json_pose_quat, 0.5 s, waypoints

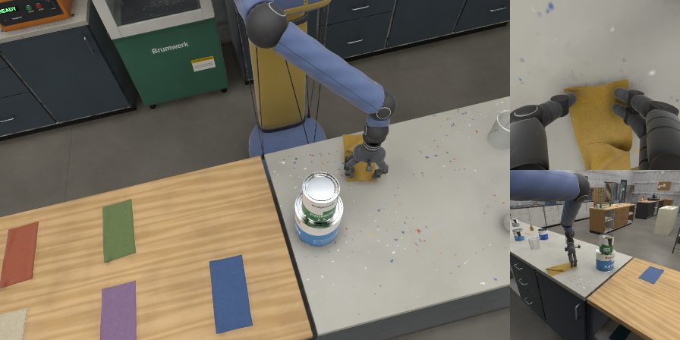R 839 89 23, 0 0 -100, -47 -88 0, 63, tips 0 -44 176, 15 42 178, -15 42 178. Camera 1514 -382 1210, -56 5 -83, 22 97 -9
{"arm": {"position": [0.839, 0.089, 0.023], "rotation": [0.002, 0.971, -0.240, 0.000], "gripper": 0.063, "thumb": [0.000, -0.044, 0.176], "index": [0.015, 0.042, 0.178], "middle": [-0.015, 0.042, 0.178]}}

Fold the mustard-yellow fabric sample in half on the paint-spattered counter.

{"arm": {"position": [0.803, 0.089, 0.018], "rotation": [-0.001, 0.974, -0.227, -0.001], "thumb": [0.000, -0.043, 0.177], "index": [0.015, 0.043, 0.179]}}
